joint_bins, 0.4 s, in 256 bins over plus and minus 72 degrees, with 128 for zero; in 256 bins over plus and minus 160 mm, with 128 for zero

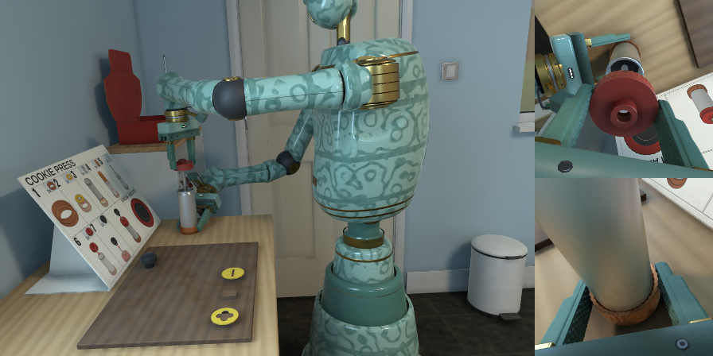R joints 27 10 -27 78 -126 60 -77, 533 -9 17, 35 82 -46, 92 -40 -1, 58. L joints 93 4 -82 66 -135 117 159, 533 -7 212, -1 -1 -100, 69 72 -1, 58. Torso joints 351. Base. Camera 373 1099 431, -7 -97 -25, -99 9 -5

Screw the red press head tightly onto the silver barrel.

128 128 128 128 128 128 128 112 121 128 127 128 126 122 130 123 128 128 128 128
